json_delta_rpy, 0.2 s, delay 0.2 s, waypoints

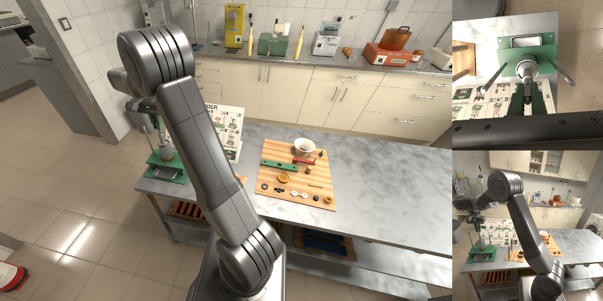R 456 450 280, 0 0 -100, -1 100 0, 9. Base. Head 13 45. Camera -89 22 762, 69 16 -71, 23 -97 0

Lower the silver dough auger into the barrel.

{"arm": {"position": {"x": 0.1, "y": -2.0, "z": -16.4}, "rotation": {"roll": 0.1, "pitch": -0.2, "yaw": -0.1}, "grip": 0.00}, "base": {"forward": -0.2, "left": -0.2, "turn_left": 0.0}, "head": {"pan": -0.4, "tilt": 0.0}}
